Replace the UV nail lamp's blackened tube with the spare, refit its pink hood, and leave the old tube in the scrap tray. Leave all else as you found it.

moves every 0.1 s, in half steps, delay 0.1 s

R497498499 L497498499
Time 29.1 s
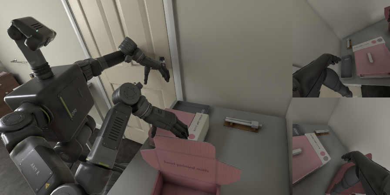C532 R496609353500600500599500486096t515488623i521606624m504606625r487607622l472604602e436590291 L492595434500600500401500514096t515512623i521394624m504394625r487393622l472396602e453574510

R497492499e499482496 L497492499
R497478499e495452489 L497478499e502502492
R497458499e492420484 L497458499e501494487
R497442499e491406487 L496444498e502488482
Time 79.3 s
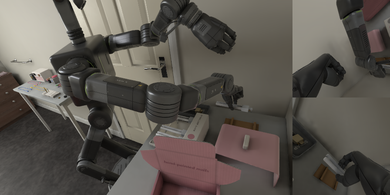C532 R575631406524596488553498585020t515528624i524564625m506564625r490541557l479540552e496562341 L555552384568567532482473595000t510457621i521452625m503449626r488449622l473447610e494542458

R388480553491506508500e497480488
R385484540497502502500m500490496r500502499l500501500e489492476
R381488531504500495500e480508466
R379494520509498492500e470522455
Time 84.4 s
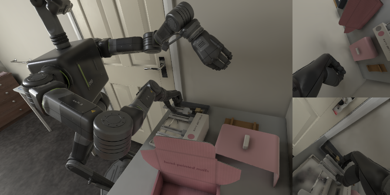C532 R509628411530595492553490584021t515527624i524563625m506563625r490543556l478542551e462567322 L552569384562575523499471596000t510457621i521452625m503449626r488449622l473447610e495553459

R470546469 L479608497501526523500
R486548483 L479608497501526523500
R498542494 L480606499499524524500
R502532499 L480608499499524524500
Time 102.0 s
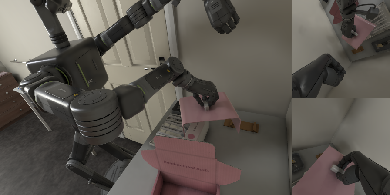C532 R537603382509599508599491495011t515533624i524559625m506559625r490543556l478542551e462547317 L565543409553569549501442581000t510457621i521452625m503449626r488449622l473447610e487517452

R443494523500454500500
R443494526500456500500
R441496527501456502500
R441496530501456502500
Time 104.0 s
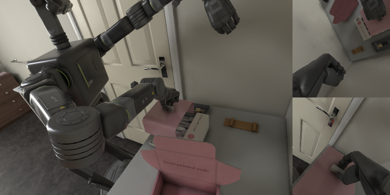C532 R500613400498599511556492583011t515533624i524559625m506559626r490543556l478542551e452550307 L565543408553569549501442581000t510457621i521452625m503449626r488449622l473447610e487517452

hold
L498498504
hold
R499498503
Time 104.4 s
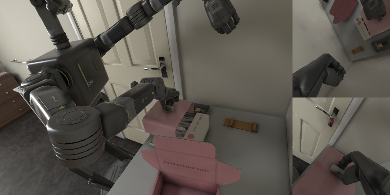C532 R500613400498599511556492583011t515533624i524559625m506559626r490543556l478542551e452550307 L565543409553569549501442581000t510457621i521452625m503449626r488449622l473447610e487517452

hold
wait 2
R499512503
R499530503500498500500
R498548501
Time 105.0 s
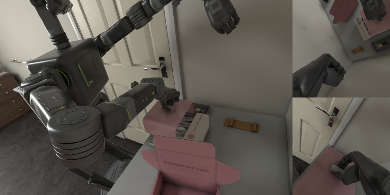C532 R501613400498599511556492583011t515533624i524559625m506559626r490543556l478542551e452550307 L565543409553569549501442581000t510457621i521452625m503449626r488449622l473447610e487517451

R500550500502498499500
R500546500
R500538500502498496500
R500526500500500493500
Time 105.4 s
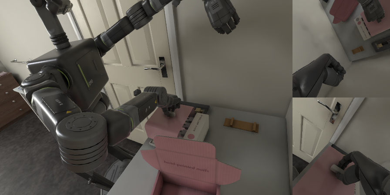C532 R501624400499599512555491583011t515533624i524559625m506559626r490543556l478542551e453557308 L565543409553569549501442581000t510457621i521452625m503449626r488449622l473447610e487517451

R503516498498500489500
R505508497
R507506496
R503512498499500498500
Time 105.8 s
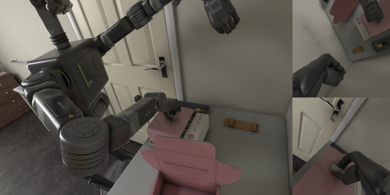C532 R502627399503599511554489584011t515533624i524559625m506559626r490543556l478542551e452559308 L565543409553569549501442581000t510457621i521452625m503449626r488449622l473447610e487517451

R500518500
R494516499
R494508494500500500500
R498504497498500504500
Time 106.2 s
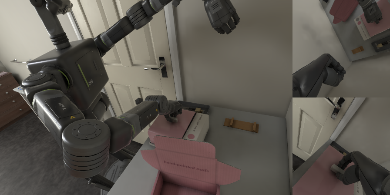C532 R502631398504599511554489584011t515533624i524559625m506559626r490543556l478542551e452560308 L565543409553569549501442581000t510457621i521452625m503449626r488449622l473447610e487517451

R503508505496500508500
R505508511495500511500
R505508511498500508500e518494517
hold
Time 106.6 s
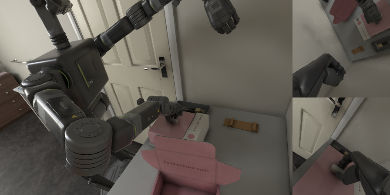C532 R503633398500600509554492584011t515533624i524559625m506559626r490543556l478542551e454560310 L565543409553569549501442581000t510457621i521452625m503449626r488449622l473447610e487517451

hold
hold
Rt500509497i499496499m500496498 Lt500502500i500499500m500500499r500498500l499498500
Rt500499500i500499500m500499500 Lt500510502i501489502m500492500r499490501l498490501
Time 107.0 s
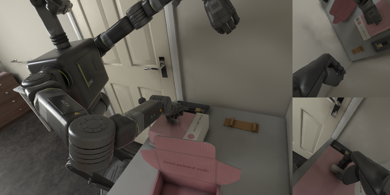C532 R503633399498600509554493584011t515533624i524559625m506559625r490543556l478542551e455559311 L565543409553569549501442581000t510457621i521452625m503449626r488449622l473447610e487517451

Ri500501500m500501500 Lt499519502i501480501m499486500r500485500l499486500
R498496504t500499500i500502500m500502500 Lt500521502i500478501m501484500r500481500l501486500
Rt500499500i500503500m500503500 Lt501514501i500485499m501485500l501490499
R499492503t500498500i500503500m500503500 Lt503507500r500492500l501491499
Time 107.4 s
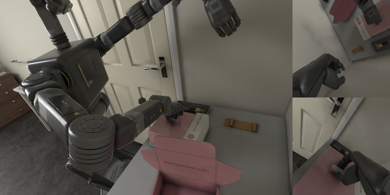C532 R503633399498600509554493584014t515531625i524561625m506560626r490543556l478542551e455559311 L565543409553569549501442581022t510473623i522435626m503437626r487435622l472434610e487517451

R499474503t500492500i500508500m500509500r500500503l500499503
R497452502t500488500i500513500m500513500r500499503 Lt502500501
R493432500i500511500r500498507l501498506
R486424500r500499504l501499504 Lt501500501
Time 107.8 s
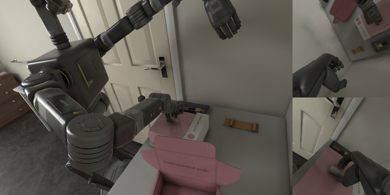C532 R503629399498600509554493584029t515524625i524569625m506569626r490542558l478541553e455557310 L565543409553569549501442581037t513480623i522428625m504427626r487427622l473425609e487517451

R472428497r500500504l500500503 Lt501500500
R456438495r500500502l500500502e476464475 Lt501500500
R450452493r500500502e473468474
R454462492r500500502 Lt501500500i499500500
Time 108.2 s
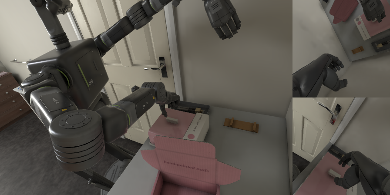C532 R499616398498600509554493584042t515518625i524575625m506575626r490541563l478540557e451551306 L565543409553569549501442581037t514479624i522428625m504427626r487427622l473425609e487517451

R471478496r500500502l501500501
hold
Rr500499501
Rl500499501
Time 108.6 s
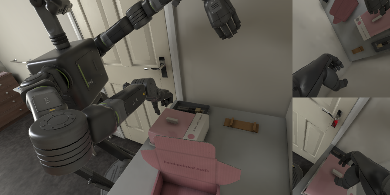C532 R493611396498600509554493584042t515518625i524575625m506575626r490541565l479540559e448548303 L565543409553569549501442581037t514479624i521428625m504427626r487427622l473425609e487517451

R498498504
hold
hold
hold
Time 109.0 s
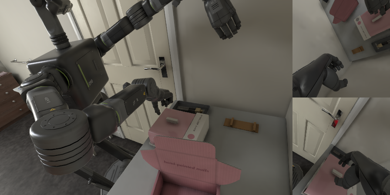C532 R493611397498600509554493584042t515518625i524575625m506575626r490540566l478539559e448548303 L565543409553569549501442581037t514479624i521428625m504427626r487427622l473425609e487517451

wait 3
L496496505
hold
hold
L498498504
